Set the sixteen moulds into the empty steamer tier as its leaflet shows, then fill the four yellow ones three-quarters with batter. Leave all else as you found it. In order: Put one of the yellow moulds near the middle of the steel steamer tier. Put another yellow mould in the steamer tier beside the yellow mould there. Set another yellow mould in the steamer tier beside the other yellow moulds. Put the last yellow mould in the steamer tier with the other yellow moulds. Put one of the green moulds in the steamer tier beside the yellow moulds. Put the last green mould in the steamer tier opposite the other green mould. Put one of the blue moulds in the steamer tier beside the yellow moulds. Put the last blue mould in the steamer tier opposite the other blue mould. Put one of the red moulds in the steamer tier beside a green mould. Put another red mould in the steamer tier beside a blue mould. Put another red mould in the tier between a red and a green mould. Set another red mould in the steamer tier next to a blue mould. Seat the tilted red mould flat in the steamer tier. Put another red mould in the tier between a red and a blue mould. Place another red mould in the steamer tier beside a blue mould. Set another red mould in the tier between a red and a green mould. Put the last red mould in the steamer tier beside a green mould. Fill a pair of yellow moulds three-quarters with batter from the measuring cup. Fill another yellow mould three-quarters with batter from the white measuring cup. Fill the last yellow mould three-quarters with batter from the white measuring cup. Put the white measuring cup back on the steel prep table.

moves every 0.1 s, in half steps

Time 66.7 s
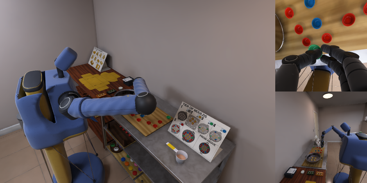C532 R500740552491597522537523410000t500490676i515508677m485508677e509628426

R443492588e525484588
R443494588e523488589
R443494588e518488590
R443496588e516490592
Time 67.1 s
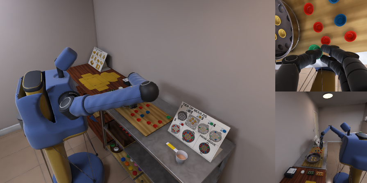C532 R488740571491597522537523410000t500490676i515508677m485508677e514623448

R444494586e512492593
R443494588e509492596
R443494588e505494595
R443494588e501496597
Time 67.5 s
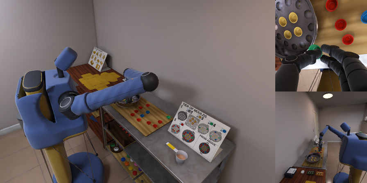C532 R477739590491597522537524410000t500490676i515508677m485508677e516620471

R443496588e496496600
R443494588e494498597
R443494588e490500596
R444494586e487502593
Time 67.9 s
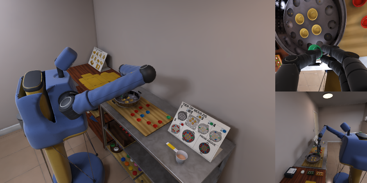C532 R465738610491597522537524410000t500490676i515508677m485508677e514618494

R444496586e481500594
R446498586
R444510586
R450528577
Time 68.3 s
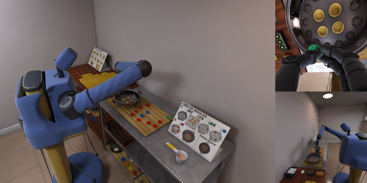C532 R454740628491597522537524410000t500490676i515508677m485508677e509619516

R465550554
R482564527e503544542
R492558508e507538522
R496542499
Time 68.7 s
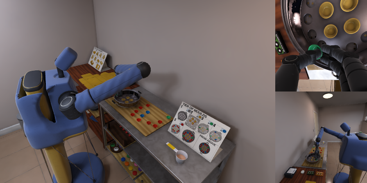C532 R450752634491597522537524410000t500490676i515508677m485508677e508626528

R498522500
hold
hold
hold
R500512502
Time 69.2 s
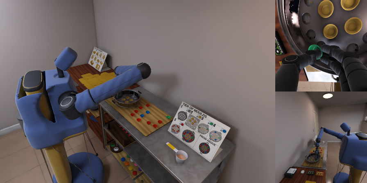C532 R450754634491597522537524410000t500490676i515508677m485508677e508629528

R500526502
R500532502
R500526502
R498522502
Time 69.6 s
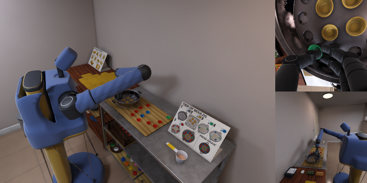C532 R451760634491597522537524410000t500490676i515508677m485508677e509633530

R498516500
R498508500
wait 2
Rt500502499
Rt500501500i500499500m500499500
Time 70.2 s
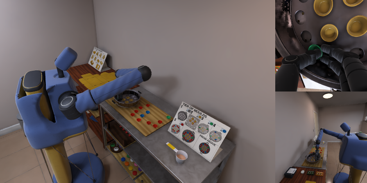C532 R451763634491597523537524410000t500490676i515508677m485508677e510635531

Rt500499500i500501500m500501500
Rt500498500i500502500m500502500
Rt500497500i500504500m500504500
Rt500496500i500505500m500505500
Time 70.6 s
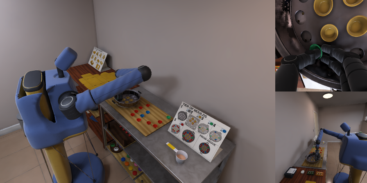C532 R451763634491597523537524410000t500488676i515510677m485510677e510635531

Rm500505500
Rt500497500i500504500
R498494502
R498474502t500498500
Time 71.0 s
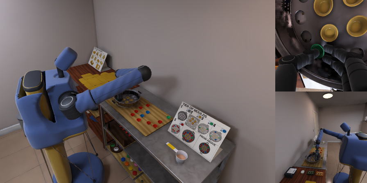C532 R451762634491597523537524410009t500484676i515515677m485515678e510635531

R498448500m500501500e493464486
R498422500500502500500
R503410497500504500500i500500501
R524414485500510500500
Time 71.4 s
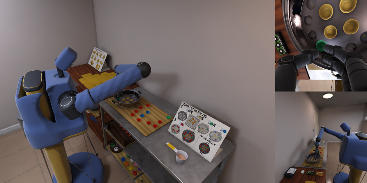C532 R451747634492597523536525410011t500483676i515516678m485516678e508625526

R549430472498516500500
R572458461498518500500
R582484455500520500500e524498423
R587500450500522500500e524506421
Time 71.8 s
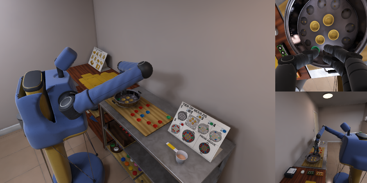C532 R466738625494597524523525406011t500483676i515516678m485516678e511620510

R587502450500522500500e521508425
R587502450498524500500
R587500450498524500500
R587502450500524500500
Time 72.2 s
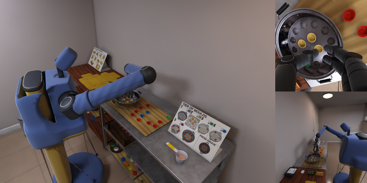C532 R486739614498597524506524403011t500483676i515516678m485516678e515622494

R587502450500526498500e513512433
R587502450498526498500e508506438
R587500450498526498500e507510440
R585502450498526500500e507514442
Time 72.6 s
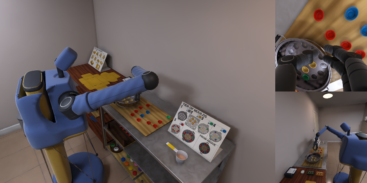C532 R506739603503597524487524404011t500483676i515516678m485516678e517624479

R587502450498526500500e507514444
R589500451500528498500e504516446
R587500452500526498500e503514449
R587500450498526498500
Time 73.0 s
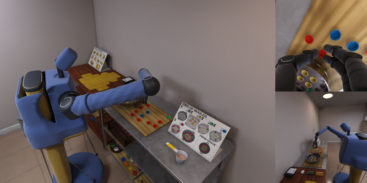C532 R525740591507597523468524408011t500483676i515516678m485516678e518626467

R587500450498526498500
R585502450498524498500
R587502450500524498500e500512463
R587502450500524498500
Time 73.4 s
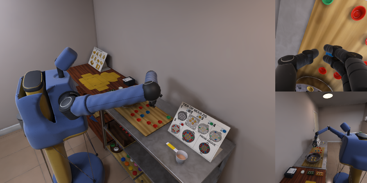C532 R545741580512597521452524416011t500483676i515516678m485516678e518629458

R587502450498524498500
R585510452498522500500
R584520456500520498500
R570532461500518498500
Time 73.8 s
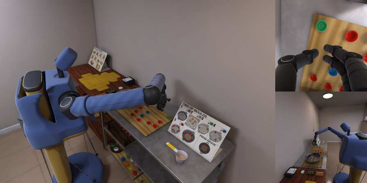C532 R565744569515597519438524425011t500483676i515516678m485516678e519633453

R554542469498516498500e509528498
R533542481498512498500e508524502
R512536492500508498500
R500520498
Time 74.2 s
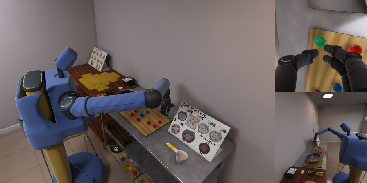C532 R573753564517597517432524431011t500483676i515516678m485516678e520638452

hold
hold
hold
R508512492
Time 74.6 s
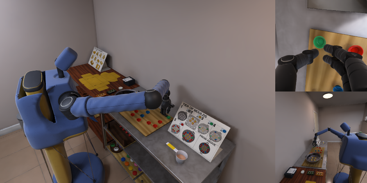C532 R573754563517597517432525431011t500483676i515516678m485516678e520639452

R516528483
R516538485
R508542492
R502536498
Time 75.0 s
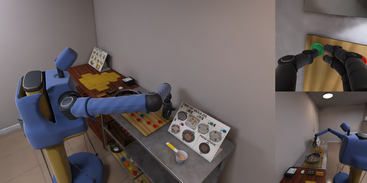C532 R577763561517597517432524431011t500483676i515516678m485516678e521644451

R498526502
R496512501
R496502501
Ri500503501m500501501
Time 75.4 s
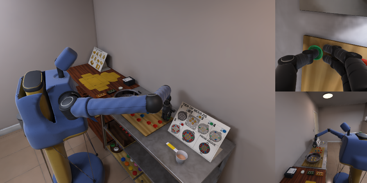C532 R577766561517597517432525431009t500483676i515514677m485515677e522646451

hold
Rt500503500i500498501m500498501
Rt500504501i500497501m500497501
Ri500496501m500497501
Rt500505500i500496500m500496500
